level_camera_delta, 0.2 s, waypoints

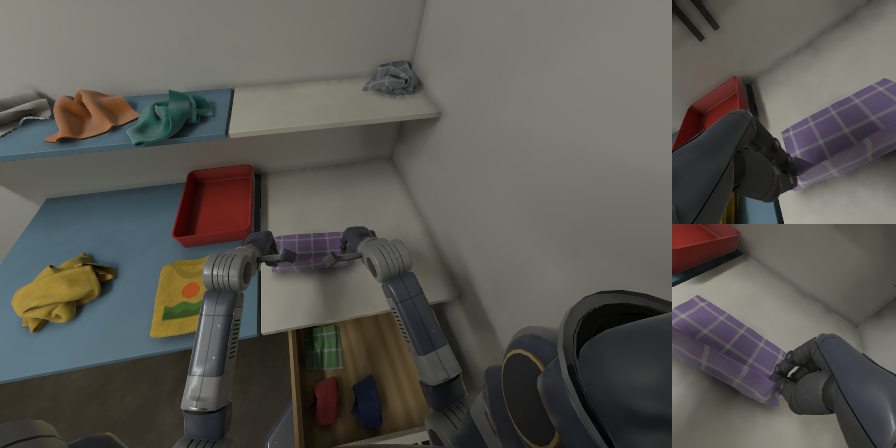R 32 603 362, -15 98 9, -15 -11 98, 0, tips 16 55 119, 26 56 126, 3 52 125, -13 48 121, -27 50 109. L -165 601 351, 14 98 13, 14 11 -98, 0, tips 11 -30 126, 20 -38 121, 4 -41 120, -13 -46 122, -28 -49 109. Base. Head -10 52. Camera 1440, 0 79 61, 100 0 0

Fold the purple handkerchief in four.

R500503509503503500500t505523484i493478490m502490496r500501500l500501500 L498503512503502500500t503479494i499511493m501502499r500500500l500500500
